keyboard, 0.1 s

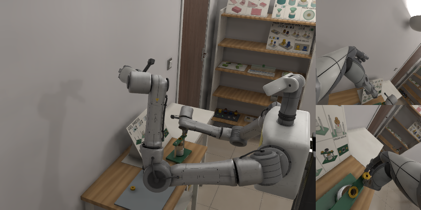R 205 1101 1825, -1 100 -1, 25 1 97, 20, tips 16 32 134, 26 69 135, 7 68 135, -11 47 60. L -63 485 1257, 39 45 80, 85 16 -50, 104, tips 9 10 133, 25 -112 135, 7 -113 135, -11 -113 131. Base. Camera 1252, 1 44 90, 100 -3 0

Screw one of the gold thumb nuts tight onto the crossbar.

R> r2 q1 x13 thumb 0 -5 2 index 0 4 1 middle 0 3 1
